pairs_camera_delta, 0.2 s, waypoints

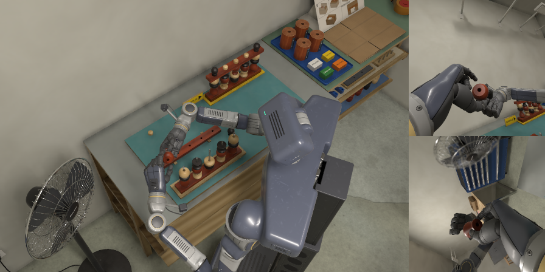R -142 65 1519, 1 42 -91, -60 73 33, 10, tips 16 29 124, 15 63 125, 7 45 63, -10 43 56, -22 42 51. L -137 87 1474, 24 -56 79, 31 82 49, 38, tips 15 -10 124, 15 -84 126, 6 -43 74, -10 -40 66, -21 -39 59. Base. Camera 1650, 1 -57 -82

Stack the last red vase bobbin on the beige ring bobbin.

R: position x=+0 y=+0 z=+0 grip=-10 thumb thumb_x=+1 thumb_y=+17 thumb_z=-5 index index_x=+3 index_y=-17 index_z=-6 ring ring_x=+0 ring_y=+0 ring_z=+0 little little_x=+1 little_y=-1 little_z=+0 | L: position x=-1 y=-4 z=+8 rotation rx=+0.0 ry=-0.1 rz=-0.1 grip=-6 thumb thumb_x=+0 thumb_y=-5 thumb_z=+0 index index_x=+0 index_y=+4 index_z=+0 middle middle_x=+0 middle_y=+0 middle_z=+0 ring ring_x=+0 ring_y=+0 ring_z=-1 little little_x=+0 little_y=+0 little_z=+0 | base forward=+0 left=+0 turn_left=+0.0
